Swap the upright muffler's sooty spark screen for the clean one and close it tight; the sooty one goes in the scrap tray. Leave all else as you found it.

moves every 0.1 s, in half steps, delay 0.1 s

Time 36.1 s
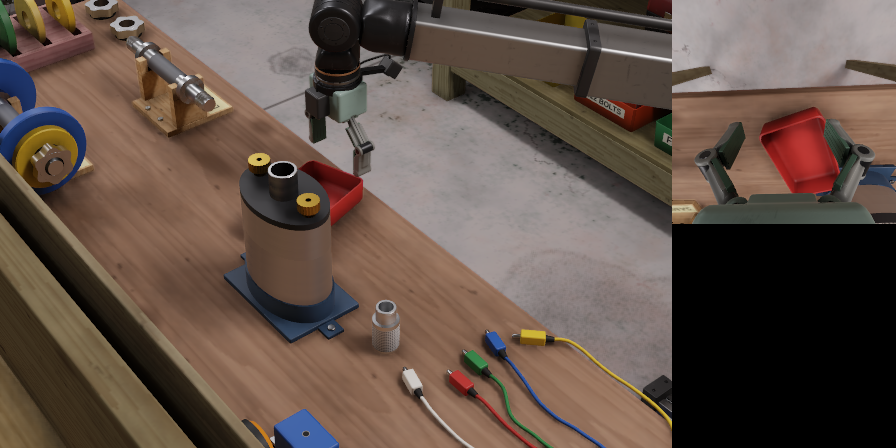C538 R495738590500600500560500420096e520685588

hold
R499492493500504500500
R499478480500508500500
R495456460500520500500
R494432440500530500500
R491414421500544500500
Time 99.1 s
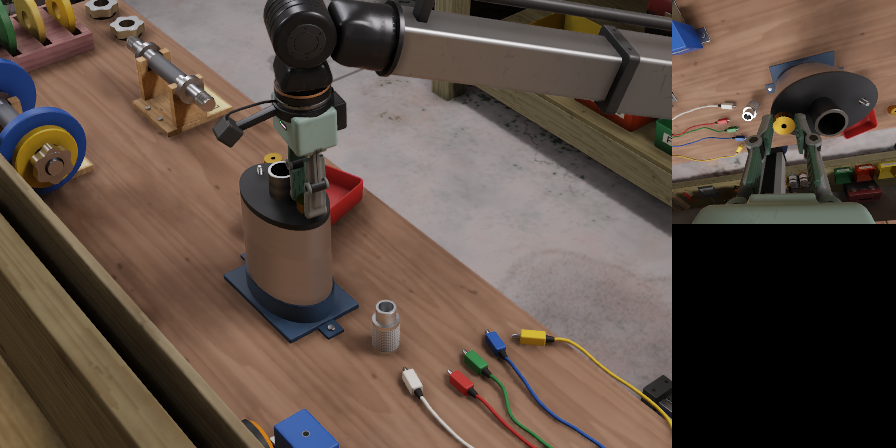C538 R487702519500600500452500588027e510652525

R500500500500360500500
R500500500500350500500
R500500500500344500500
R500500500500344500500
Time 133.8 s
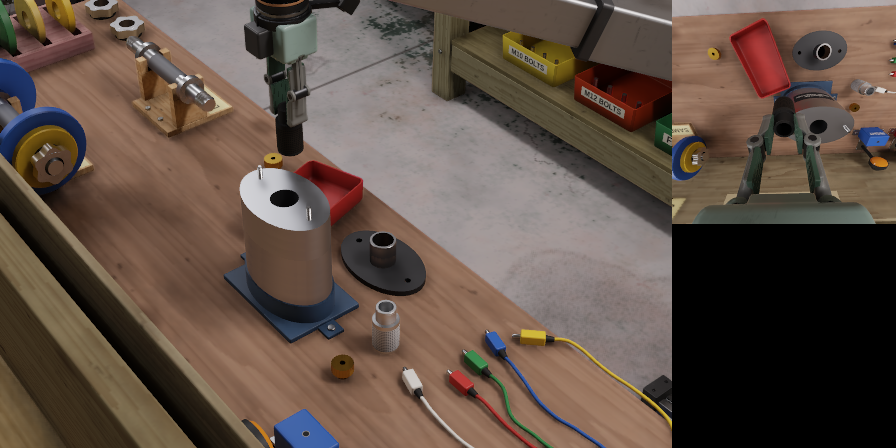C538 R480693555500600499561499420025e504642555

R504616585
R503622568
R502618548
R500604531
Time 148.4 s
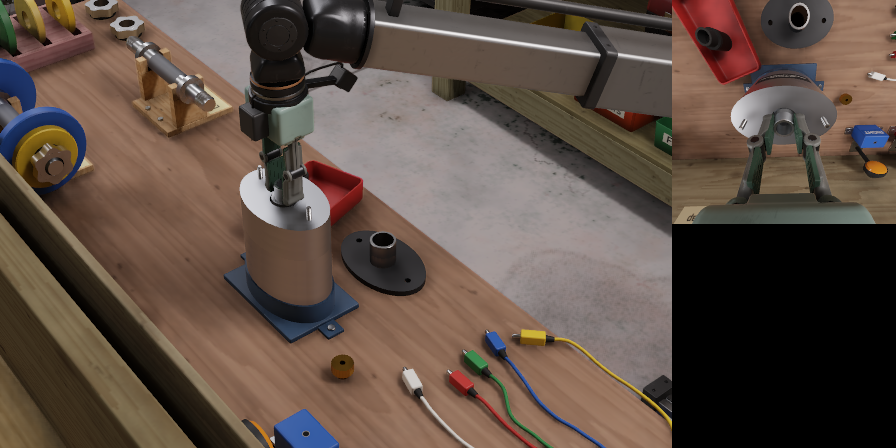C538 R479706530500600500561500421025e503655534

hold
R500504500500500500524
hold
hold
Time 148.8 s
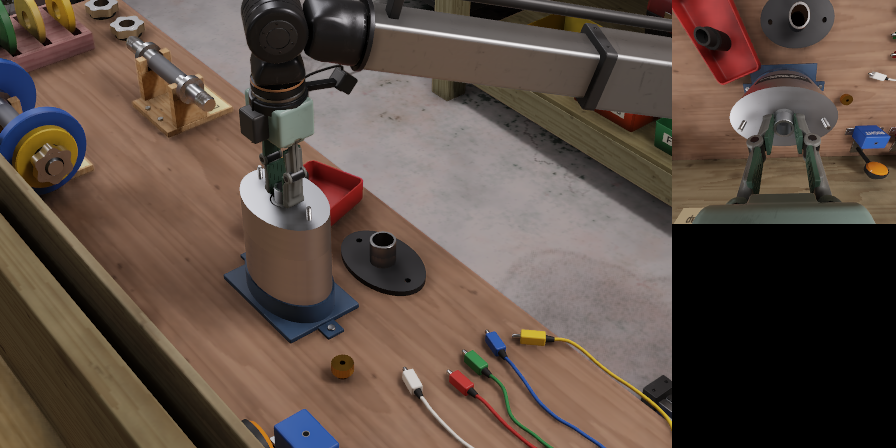C538 R479707530500600500561500421031e503656534

hold
R500496500
R500482500
R500466500
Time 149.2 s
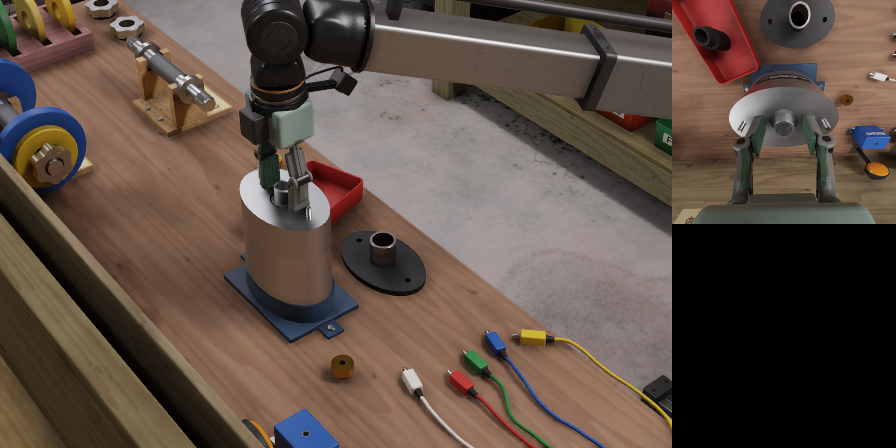C538 R479707530500600500561500421049e503656534

R507452502
R515450505
R535462517
R556480526
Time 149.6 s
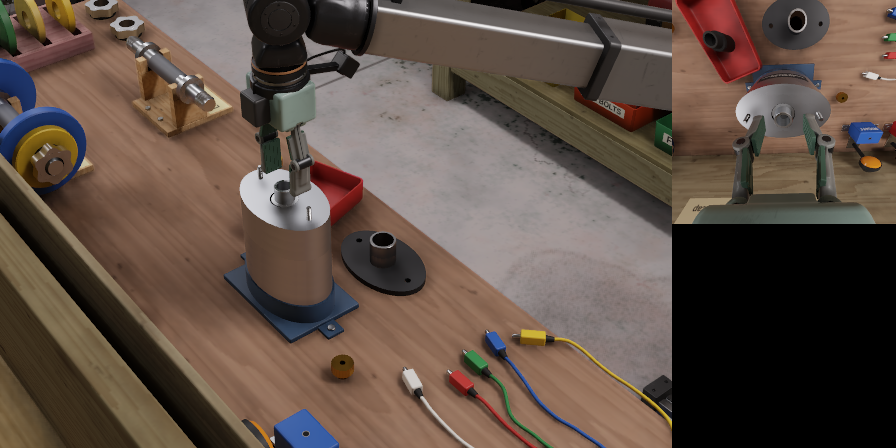C538 R480700530500600500561500421049e504651535

R579508538
R596532545
R602560549
R601580548
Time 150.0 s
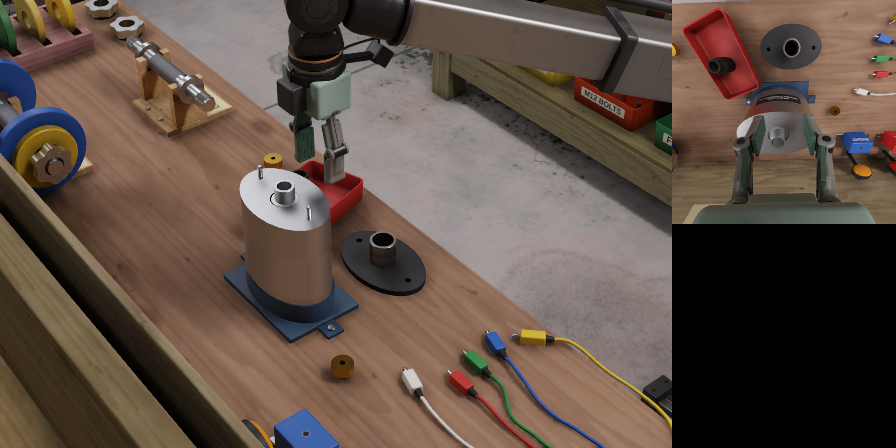C538 R492701536500600500561500421049e514650539

R592596543
R578608536
R560610528
R542606519
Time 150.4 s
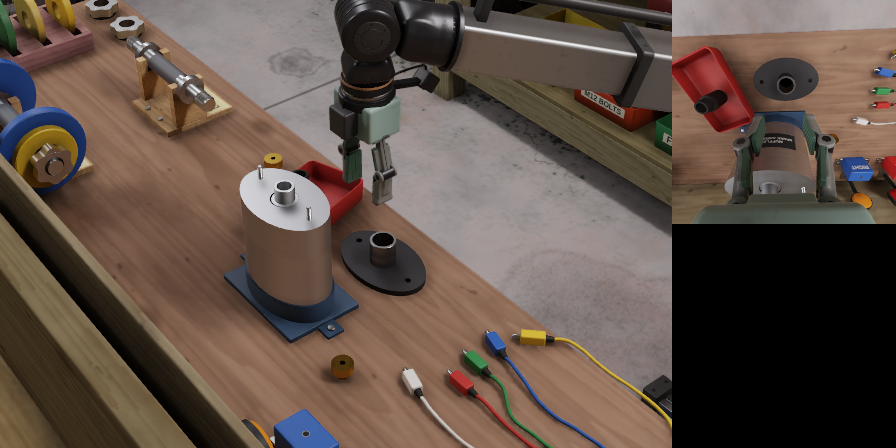C538 R506716542500600499561500421049e529663545

R525588511
R512568505
R504542502
R501522502
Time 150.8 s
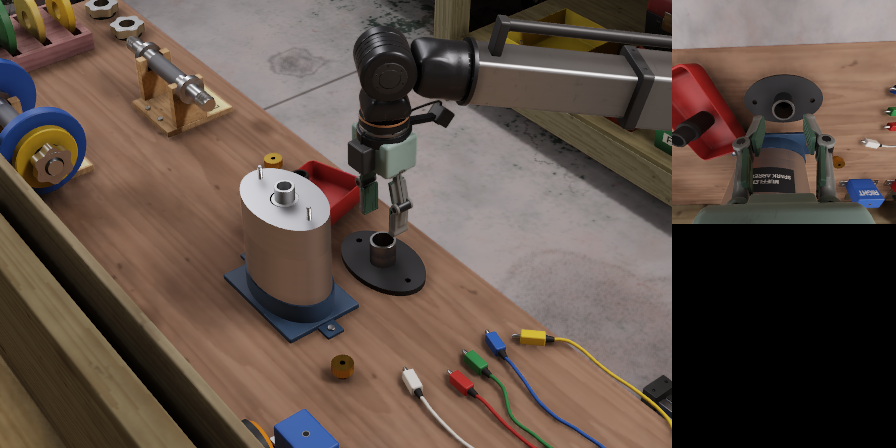C538 R511729544500600500561500421049e535676547

hold
hold
hold
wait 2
R500516500
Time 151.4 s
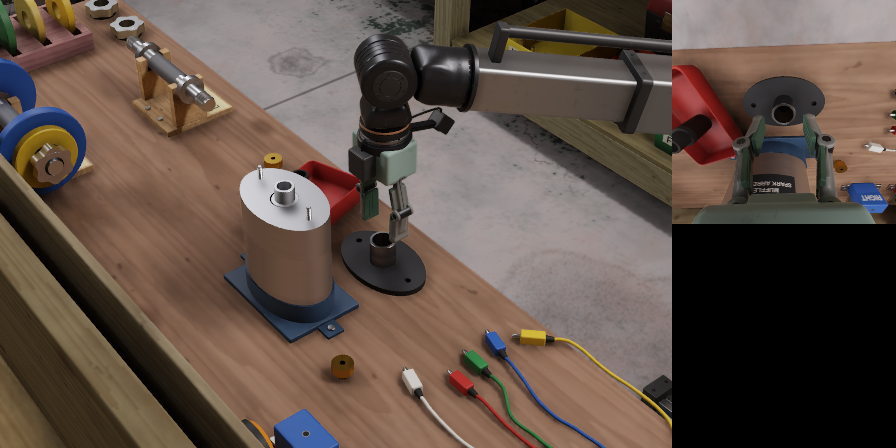C538 R511731544500600500561500421049e535679547

R500530500500502500500
R500546500
R500550500
R500550500
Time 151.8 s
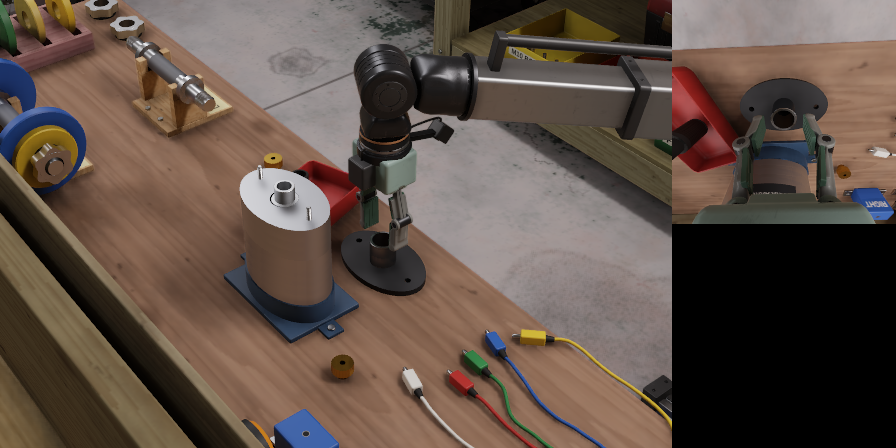C538 R511736544500600500561500421049e535682547

R499544498
R500532500
R500518500
hold
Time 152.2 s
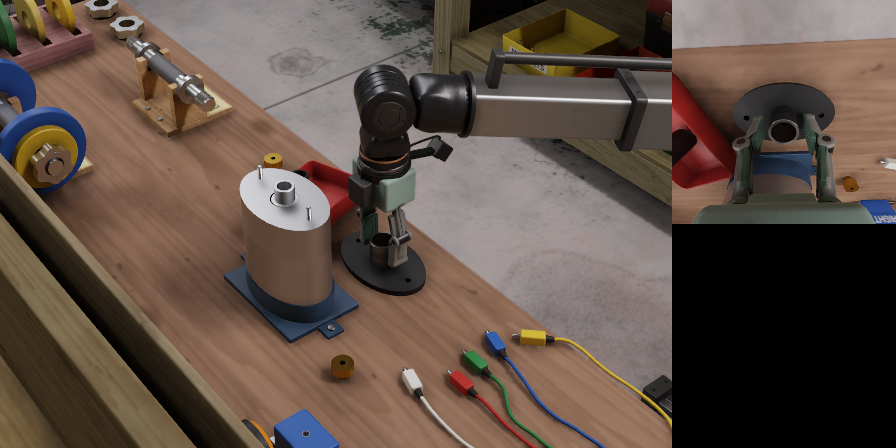C538 R511742544500600500561500420049e535688547

hold
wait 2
R500500500500500500478
hold
hold
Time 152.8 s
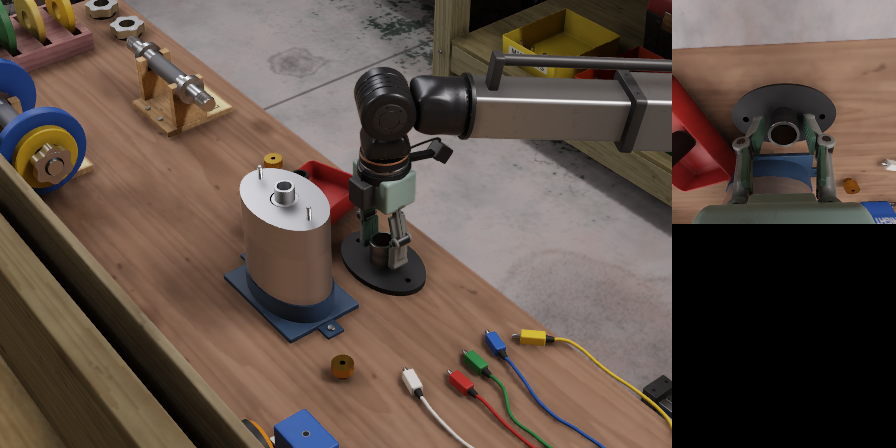C538 R511743544500600500560500420049e535689547

hold
hold
hold
R500490500
R500472500
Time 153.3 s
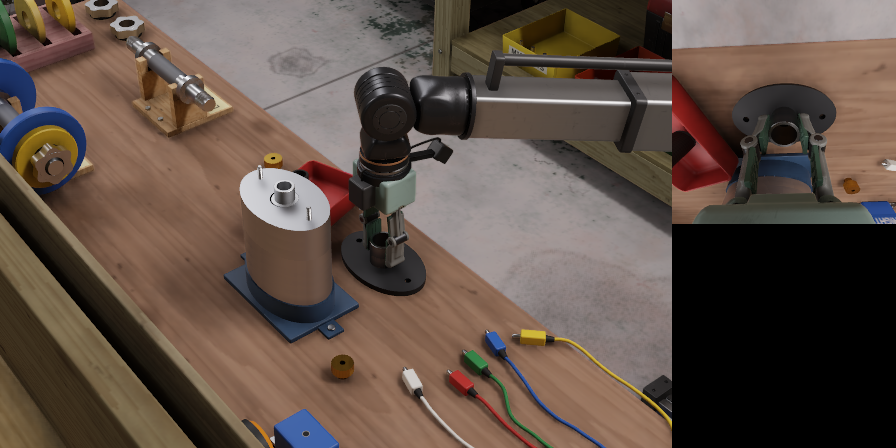C538 R511743544500600500561500420036e535689547

R499442498
R499410498
R495384497
R490366495
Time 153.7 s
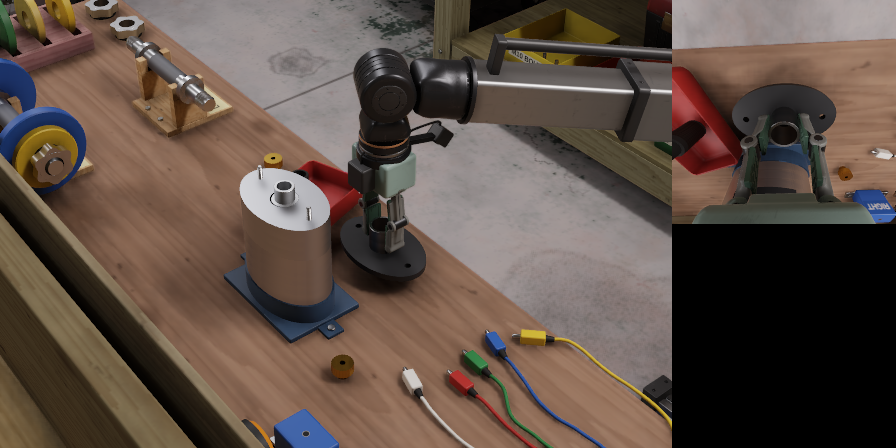C538 R510734544500600500561500420036e535683547

R485358492
R478354490
R469356485
R456358479
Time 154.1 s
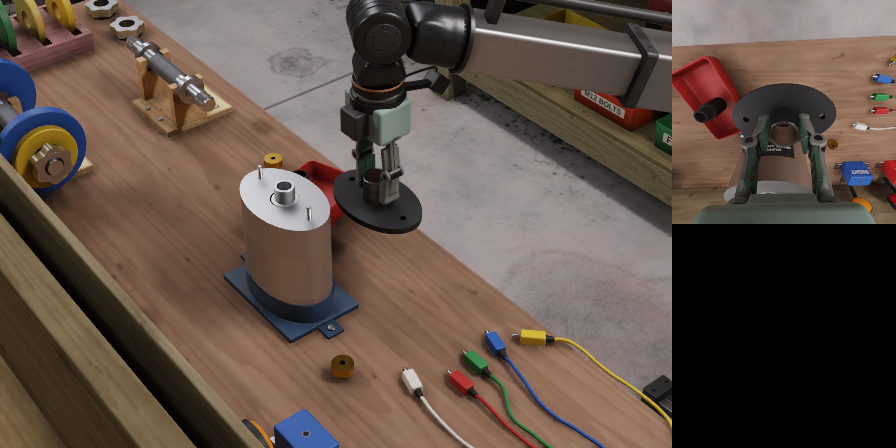C538 R508712543500600500560500420036e533664546

R440370472
R425388464
R410418459
R399452452
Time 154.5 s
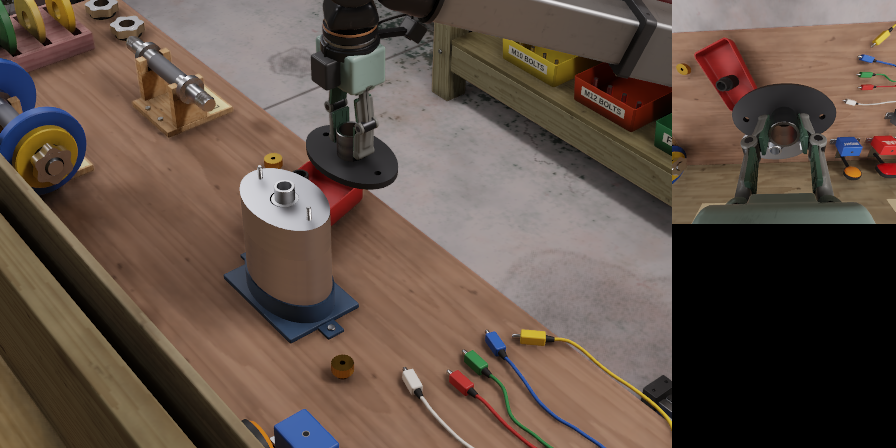C538 R499693538500600500560500420036e524646543

R397490453
R406522457
R427540467
R456544479
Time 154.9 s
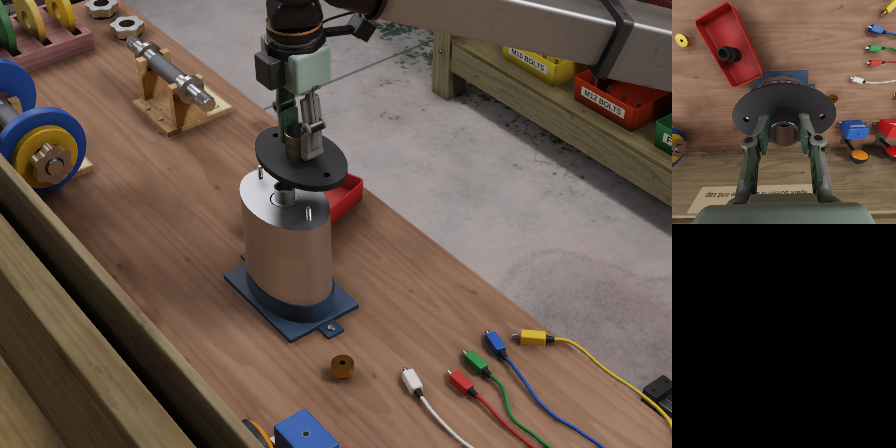C538 R483691532500600500561500420036e508641537

R478536490
R493524495
hold
hold
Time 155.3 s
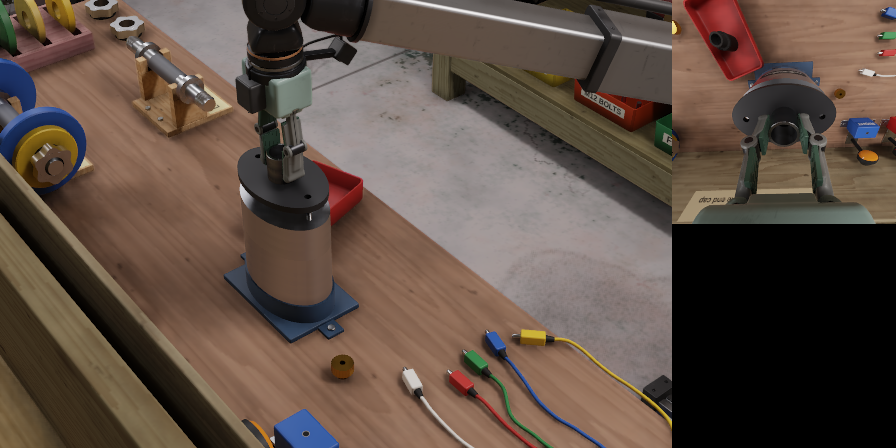C538 R479696530500600500560500420036e503646534

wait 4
R500500500
R498506501
R498510501
R500512503
R501512502
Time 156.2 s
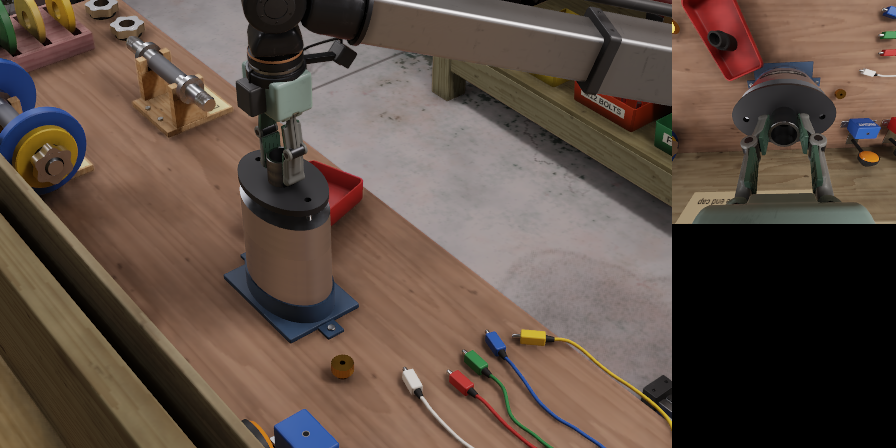C538 R479697530500600500560500420036e503648534

R500512500
R500514500
R500514500
R500514500
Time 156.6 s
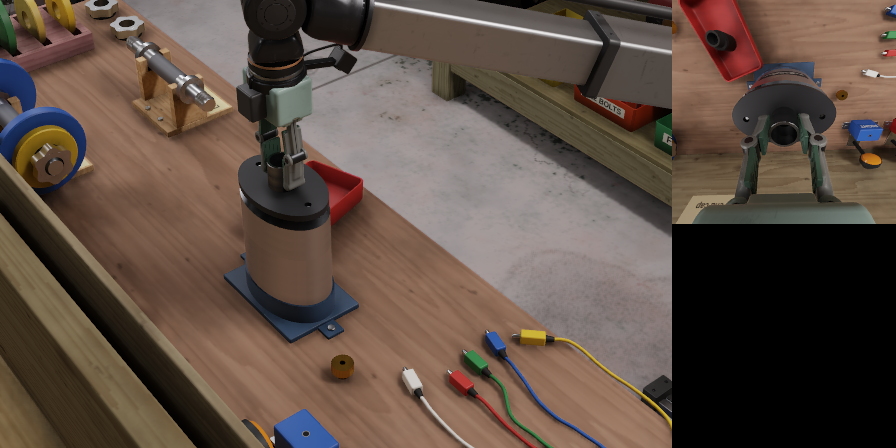C538 R479699530500600500561500420036e503650534

R500514500
R500514500
R502514499
R502510499
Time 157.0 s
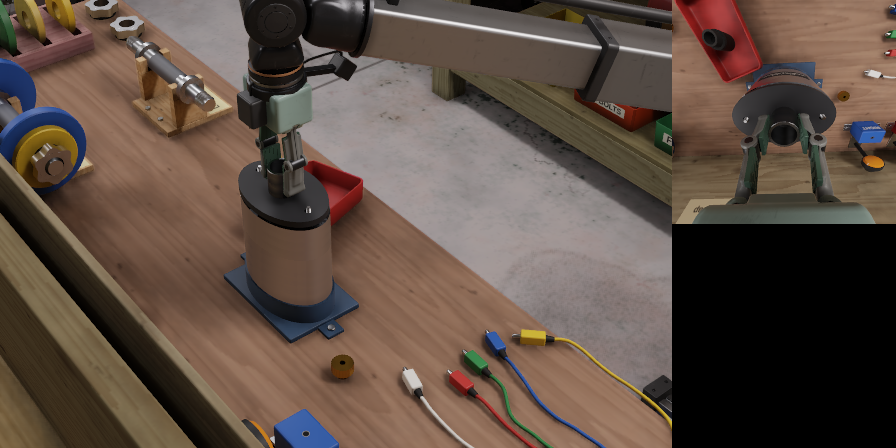C538 R479702530500600500560500420036e503652534

hold
R500504500
hold
hold
R500500500
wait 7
R500500500500500500510
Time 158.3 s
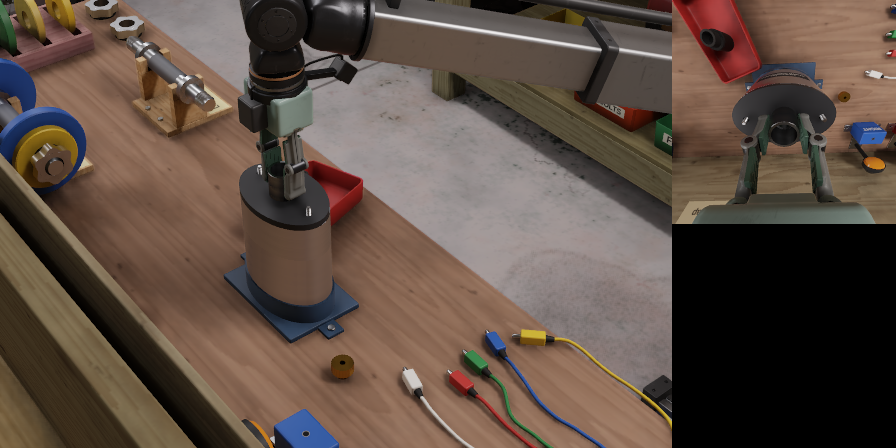C538 R479703530500600500560500420036e503652534

hold
hold
hold
R500496500
R500484500
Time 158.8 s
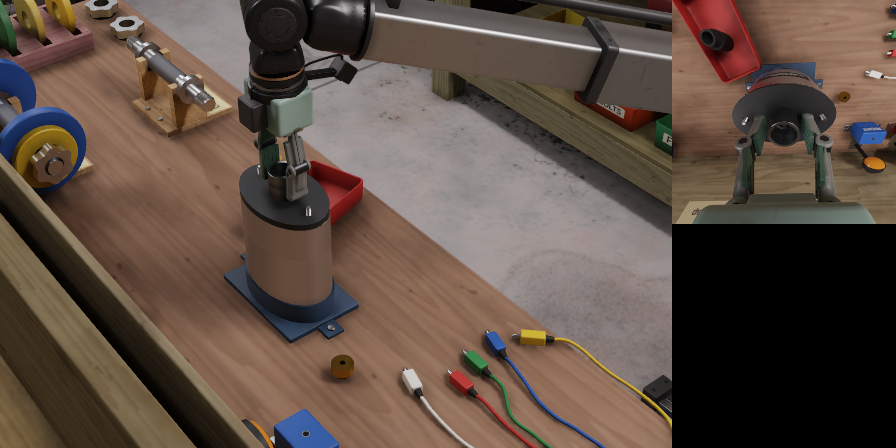C538 R479703530500600500560500420046e503652534

R498466501
R500444506502504499500
R499432514500506500500
R494436534500510500500
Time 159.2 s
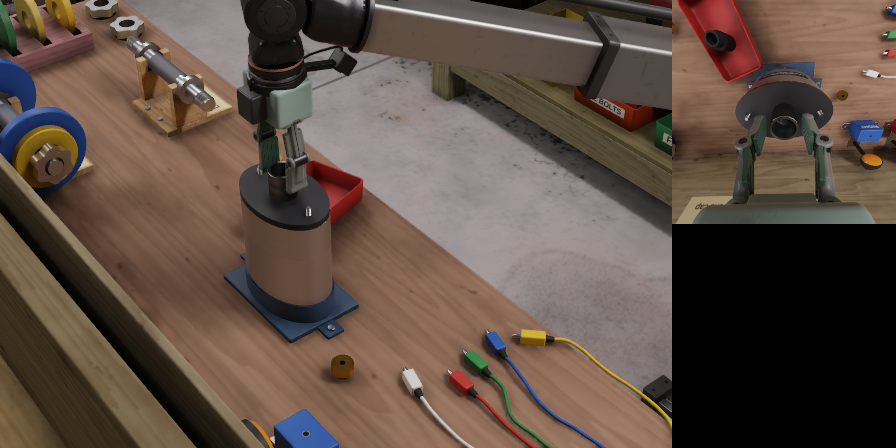C538 R479699530500600500560500420046e503649534

R493454556500514500500
R486484585500520500500
R483512609500526500500
R481534623500532500500
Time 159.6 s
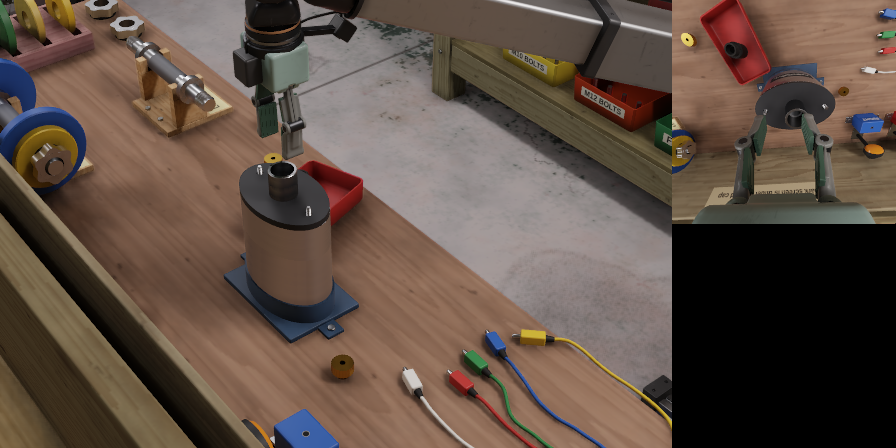C538 R478691537500600500555500416046e502642541

R481552629500536500500
R481564629500540500500
R481574629500542500500
R483578625500542500500
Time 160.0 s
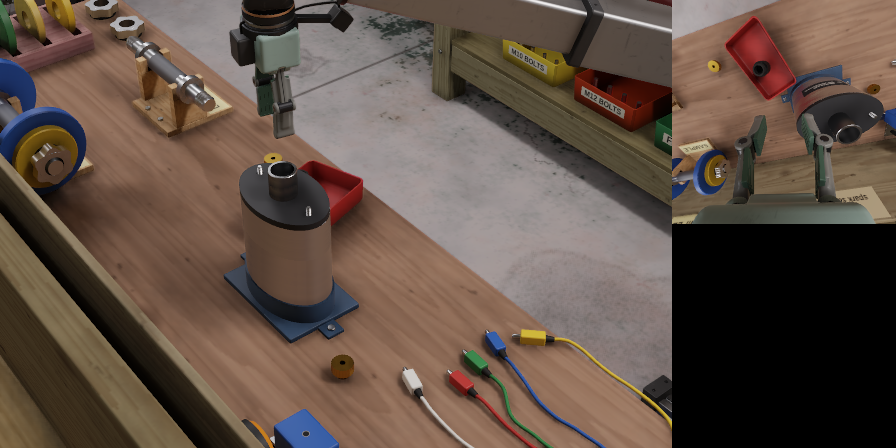C538 R476697556500600500539500408046e499647558

R483582622500542500500
R483588619502542499500
R483590616502540499500
R482596612503538500500
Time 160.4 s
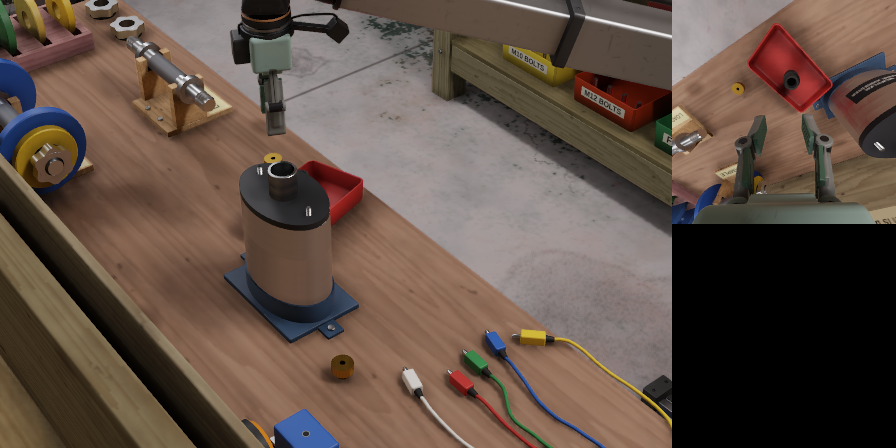C538 R473709575500600499517499401046e497659575

R484596608501536502500
R485596597501532502500
R488590581500526500500
R493578556500518500500
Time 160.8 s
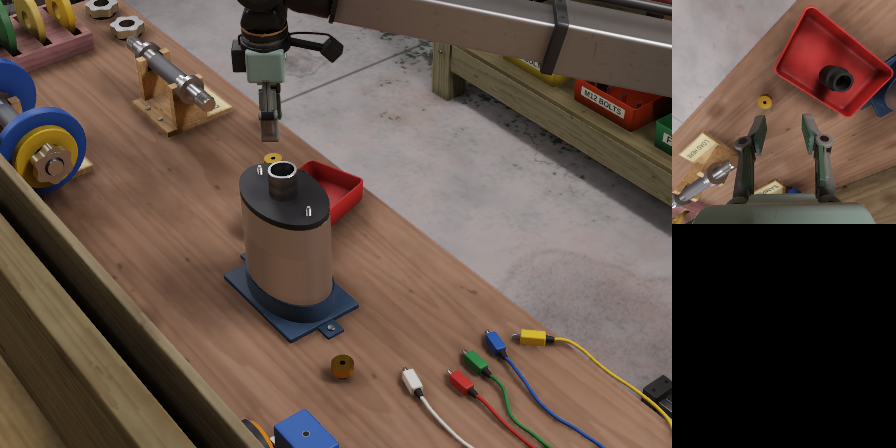C538 R471724592500600500497500400046e495672590

R496562535500512500500
R499538517
hold
hold
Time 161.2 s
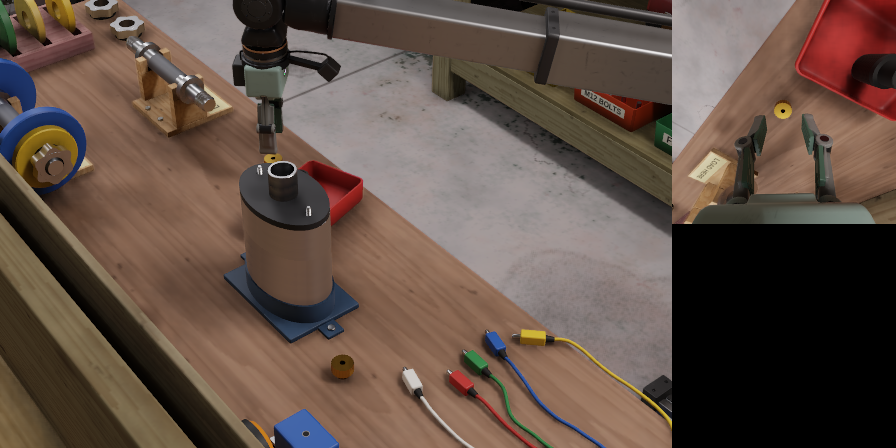C538 R470735600500600500489500401046e494682597

hold
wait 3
R499512498500500500496
R499524498
R499534498
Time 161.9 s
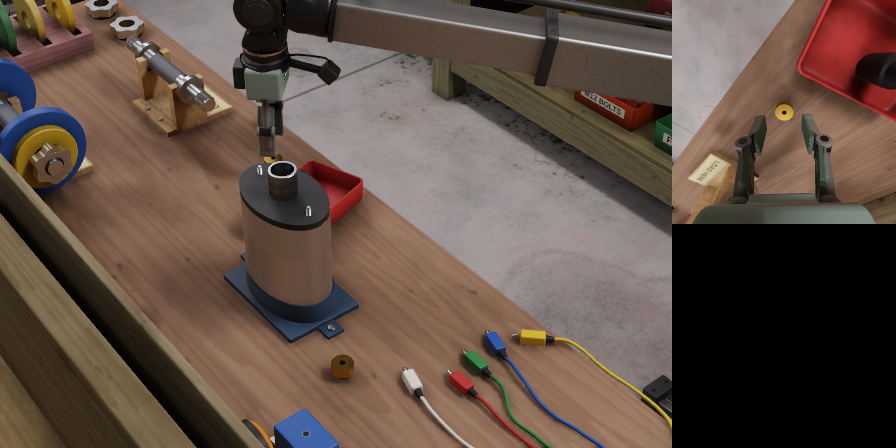C538 R470736600500600500488500401046e494682597

R500538500
R500538500
R500534500
R500524500
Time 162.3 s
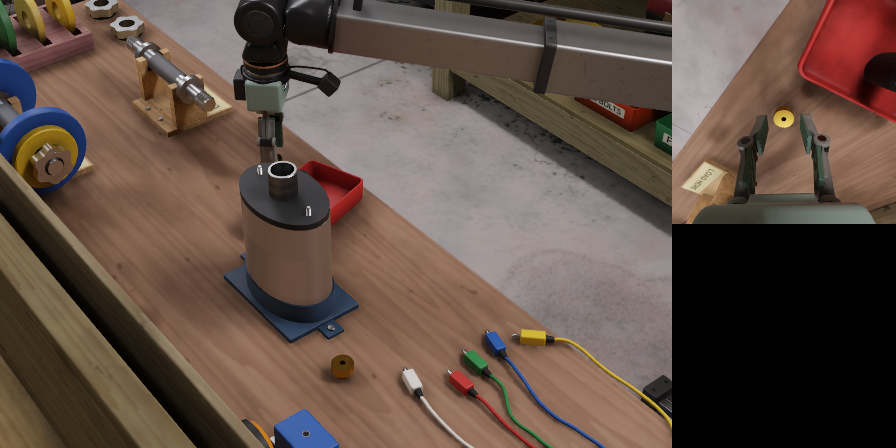C538 R470741600500600500488500401042e494687597

hold
hold
hold
hold
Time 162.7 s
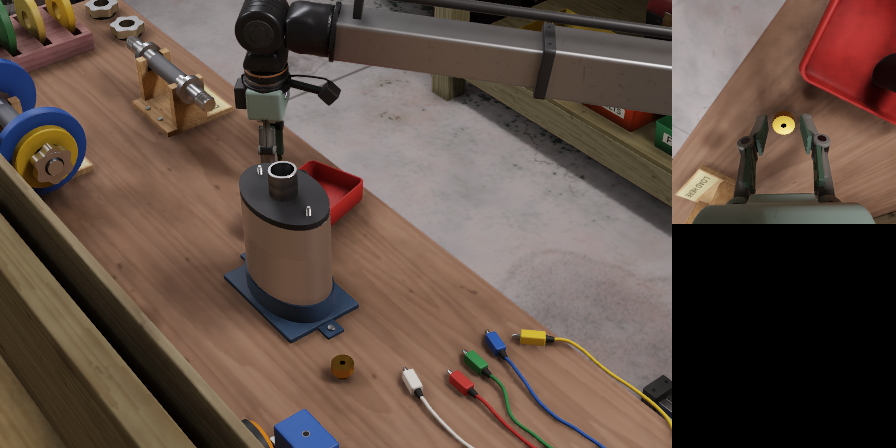C538 R470744600500600500488500401042e494690597

R500500500500500500481
hold
hold
hold
hold
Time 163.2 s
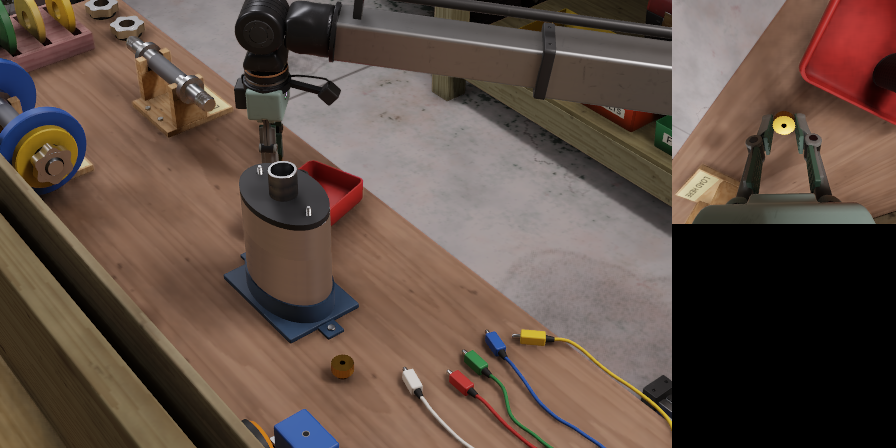C538 R470744600500600500488500401027e494690597

hold
R500490500500496500500
R502472499500488500500
R500446494500470500500
R501420486500442500500
R501404473500416500500
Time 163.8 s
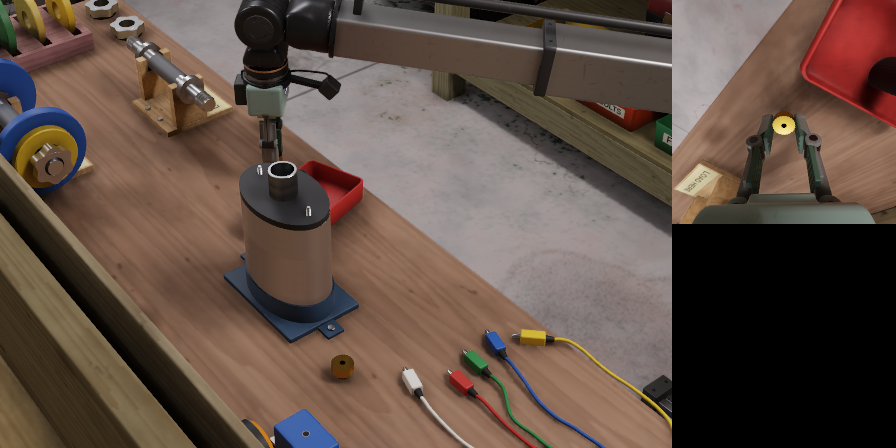C538 R470741600500600500494500400027e494687597

R502398459500394500500
R503400448500382500500
R504408439500376500500
R502416435500374500500
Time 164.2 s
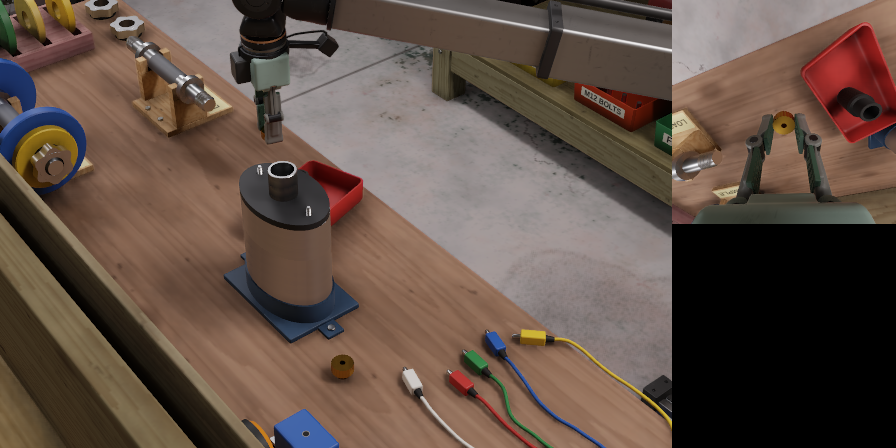C538 R470726594500600500542500409027e494674592

R501426431500372500500
R503432426500372500500
R503438424500372500500
R504444421500372500500
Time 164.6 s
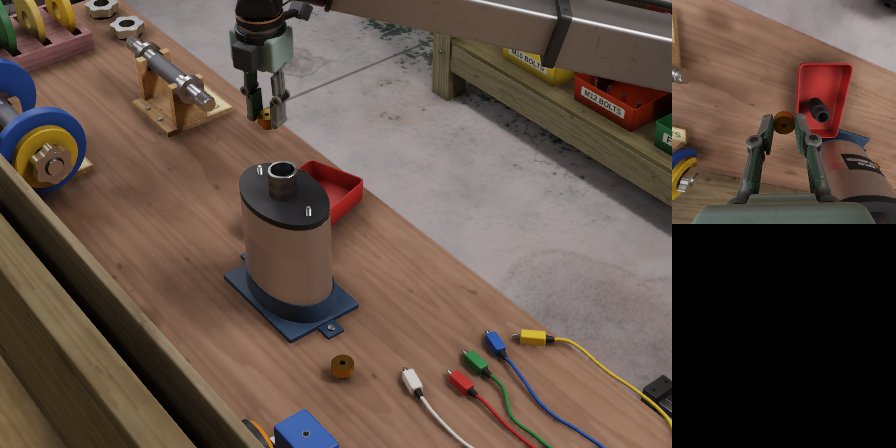C538 R470714584500600500590500456027e494663583

R504446418500372500500
R503450416500372500500
R503454414500372500500
R503456408500372500500
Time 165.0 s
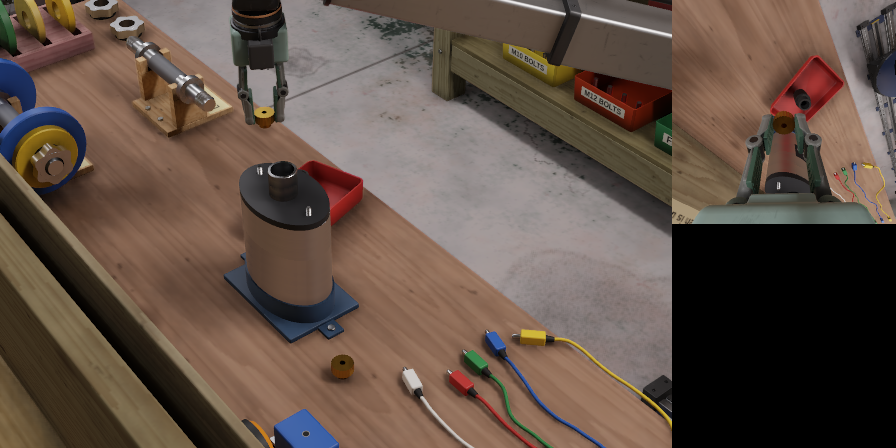C538 R470705572500600500598500522027e495655572

R504458402500372500500
R504460397500376500500
R504466394500380500500
R504476400499396498500
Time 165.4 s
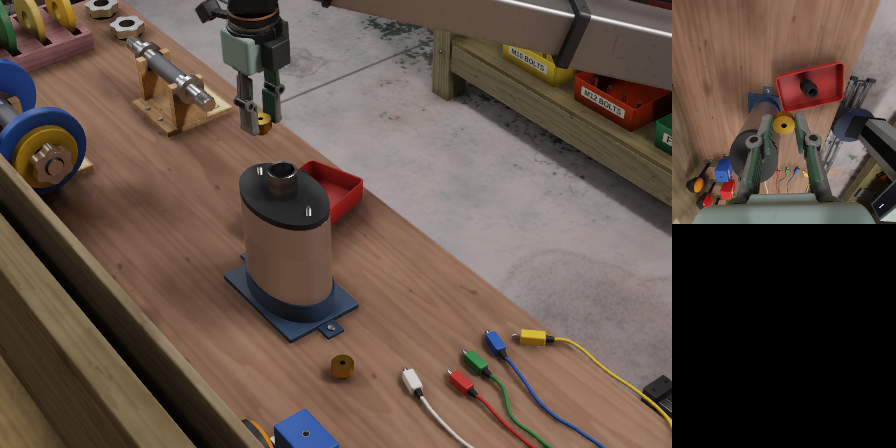C538 R471699557500600500562500578027e495649558

R504486412499416498500
R502500435500440500500
R502514459500464500500
R500520479
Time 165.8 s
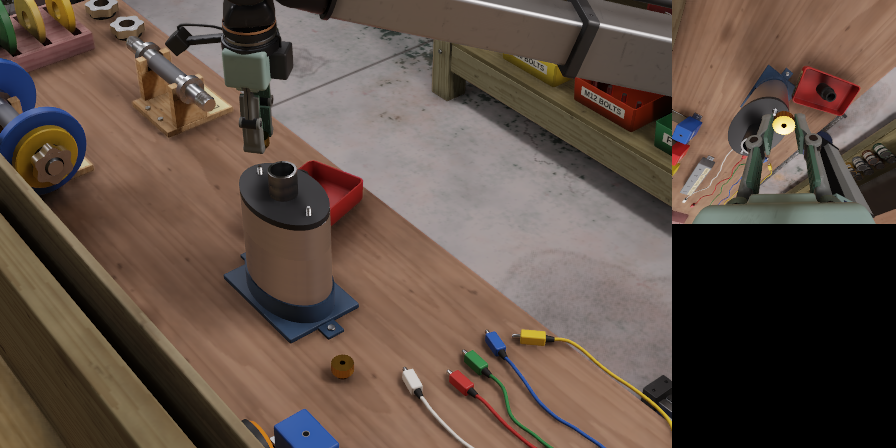C538 R471696543500600500517500598027e495646546

R499516493500492500500
hold
hold
hold
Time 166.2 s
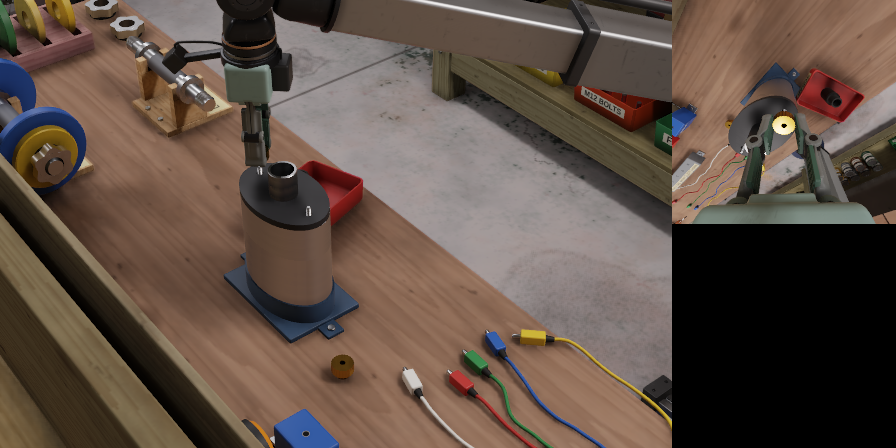C538 R471698540500600500509500600027e495648543

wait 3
R501502502
R503506500
R503510500
R502514499
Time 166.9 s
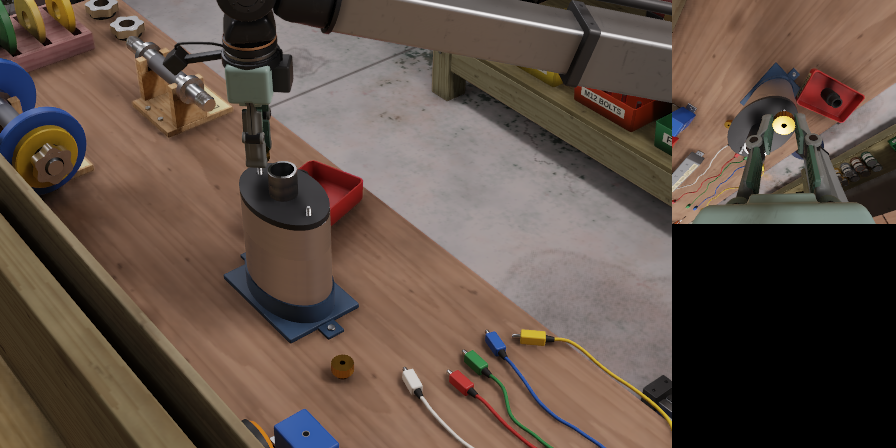C538 R471699540500600500509500600027e495649543

R500514500
R500514500
R500512500
hold
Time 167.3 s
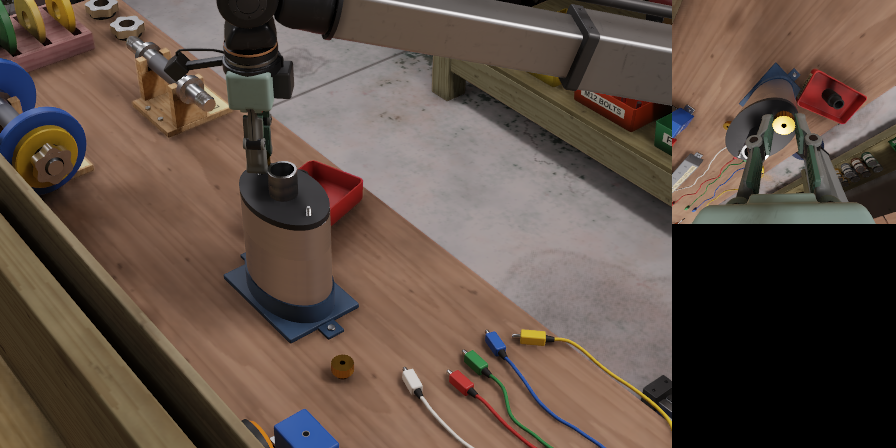C538 R471701540500600500509500600027e495651543

hold
R500504500500546500500
R500504500500592500500
R500504500500632500500
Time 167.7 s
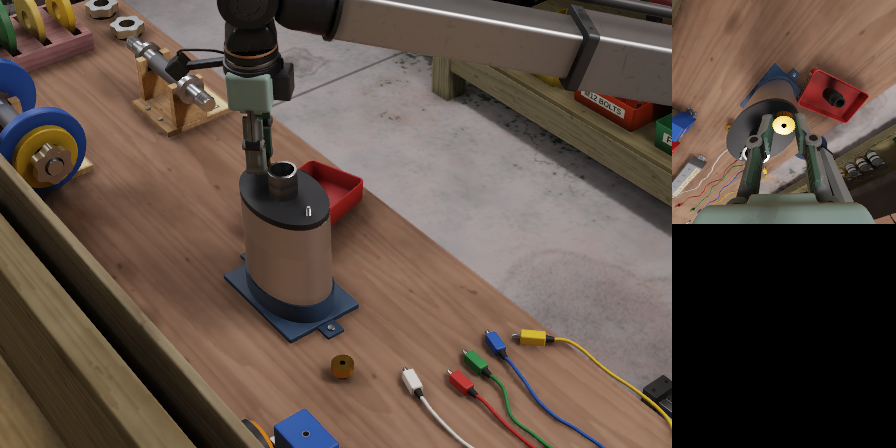C538 R471701540500600500518500598027e495651543

R500504500500650500500
R500504500500656500500
R501504502500658500500
R501504502500658500500
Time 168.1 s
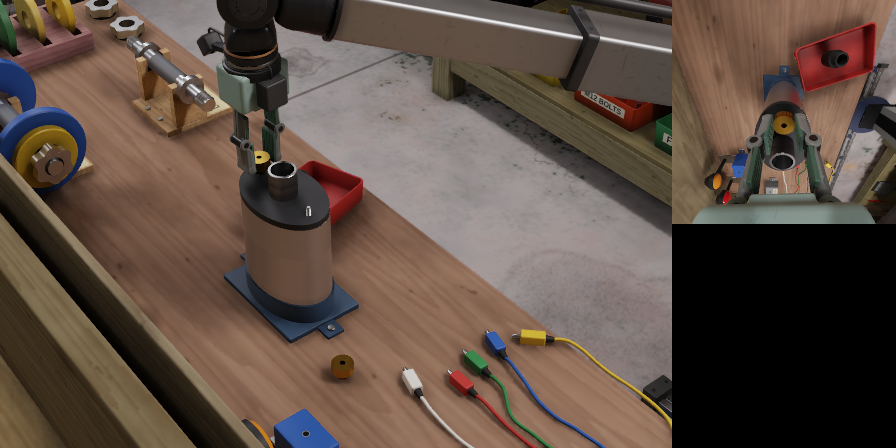C538 R471701540500600500581500558027e495651543

R501504502500658500500
R501504502500658500500
R501504502500660500500
R501504502500660500500
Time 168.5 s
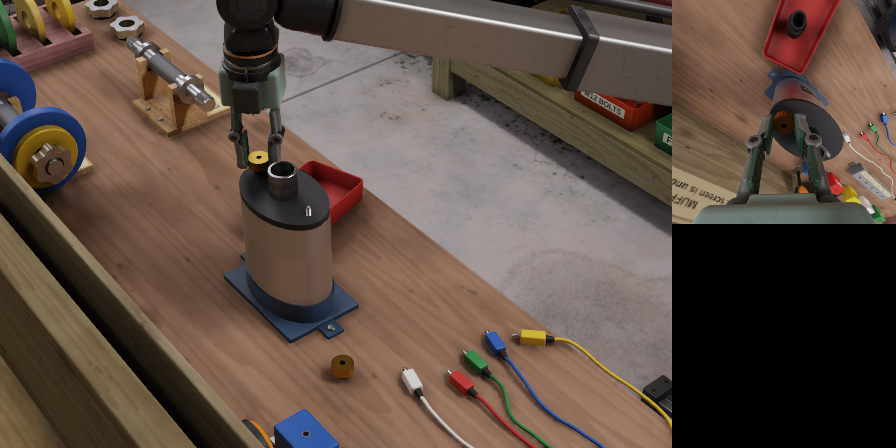C538 R471701540500600500599500489027e495651543

R501504502500660500500
R503502500500658500500
R503502500500658500500
R503502500500658500500
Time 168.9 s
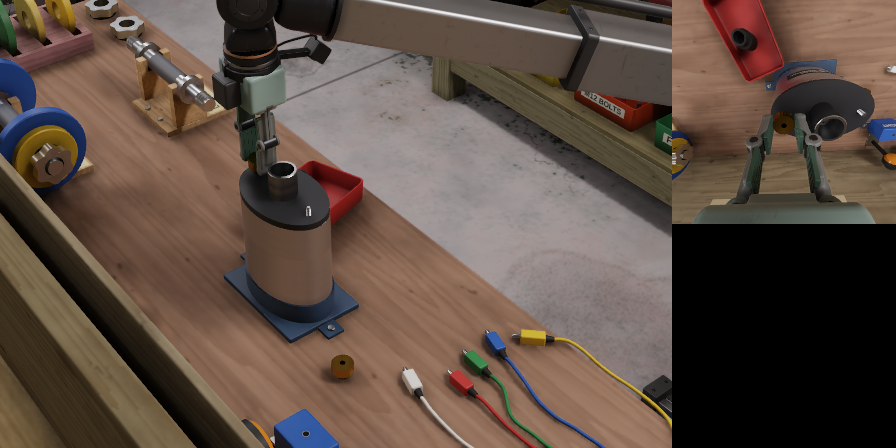C538 R471701540500600500550500413027e495651543

R503502500500660500500
R503502500499660498500
R503502500499660498500
R503502500499658498500
